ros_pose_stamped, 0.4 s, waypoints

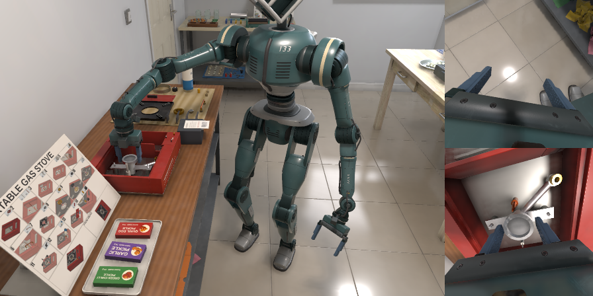R 600 -347 883, 0 -1 -100, -47 88 -1, 66. L 224 370 468, 51 -17 -84, -35 -94 -2, 110. Base. Camera 1325 553 1618, -71 -46 -53, -54 84 -1
right_pose: {position: {x: 0.5997, y: -0.3467, z: 0.8832}, orientation: {x: 0.242, y: -0.970, z: 0.005, w: 0.002}}
right_gripper: {position: 0.0664}
left_pose: {position: {x: 0.2236, y: 0.3702, z: 0.4680}, orientation: {x: 0.945, y: -0.171, z: 0.276, w: 0.038}}
left_gripper: {position: 0.1100}
base: {forward: 0.0000, left: 0.0000, turn_left: 0.000}

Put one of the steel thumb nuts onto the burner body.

right_pose: {position: {x: 0.5481, y: -0.3404, z: 0.9178}, orientation: {x: 0.283, y: -0.959, z: 0.002, w: 0.003}}
left_pose: {position: {x: 0.2236, y: 0.3703, z: 0.4681}, orientation: {x: 0.945, y: -0.172, z: 0.276, w: 0.038}}
base: {forward: -0.0001, left: 0.0000, turn_left: 0.000}
